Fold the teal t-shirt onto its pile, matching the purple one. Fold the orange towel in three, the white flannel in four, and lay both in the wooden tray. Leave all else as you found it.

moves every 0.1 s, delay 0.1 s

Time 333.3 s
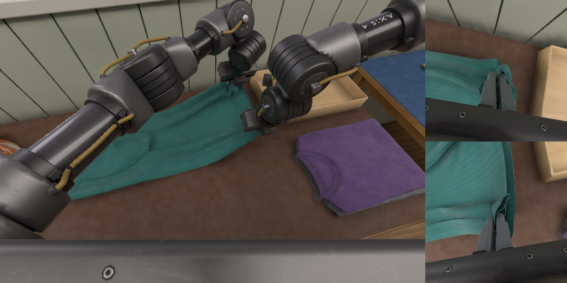C557 R530625342489591541596500527004e589532329 L515625392489587549597497526004e472564324 E500557

Le505483500
Le504482500
Le505483500
Le505479499
Re500500499 L499499500e505479498
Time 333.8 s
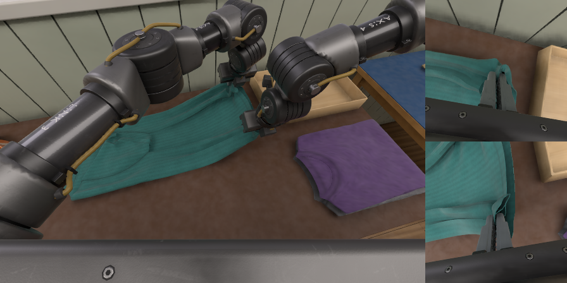C557 R530626342489591541596500527004e589533329 L515626392489587549597497526004e474557324 E500557

Le505479497
Le505479497
Le504484498
Le504484498
Le504484498
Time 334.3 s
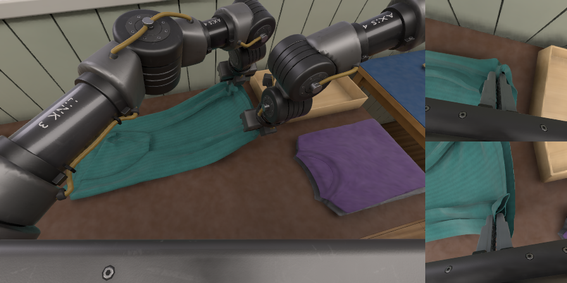C557 R530625342489591541596500527004e589532329 L515624392490587549597497526004e475552323 E500557

Re500499500 L500500500e504484497
hold
hold
hold
R499493500501500500500 L499493501501500500500
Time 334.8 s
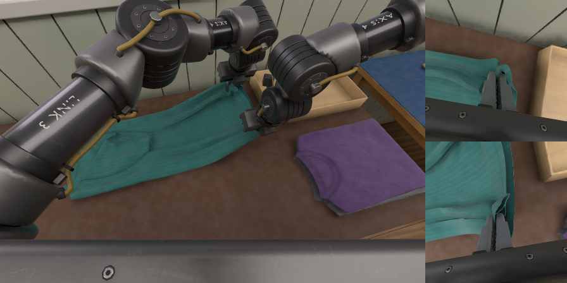C557 R530625342489591541596500527004e588532329 L515625392489587549597497526004e476549323 E500557

R499484500 L499484501501500499500
R499475500502500501500 L499475499502500499500
R499470499503500501500 L499471498502501499500
R499468499503501501500 L499468499503501498500
R499468499503500500500 L498468499
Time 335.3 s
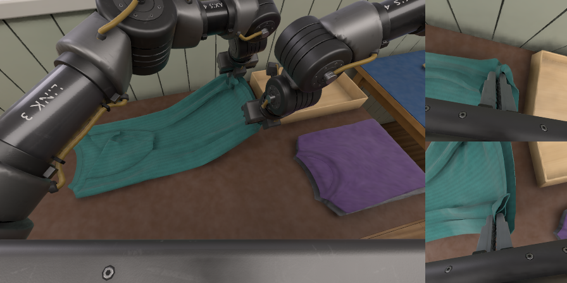C557 R530614342488589544596500527004e589525327 L515614392491585551597495525004e473542324 E500557

R498469500503500500500 L497468500502500498500
R497469499503500501500e499467486 L497469499503500498500
R496469499503500502500e499464483 L496469499503501498500
R494468498503500502500e501466483 L495469498504501498500
R492469497502499503500e503474484 L492468498504501497500
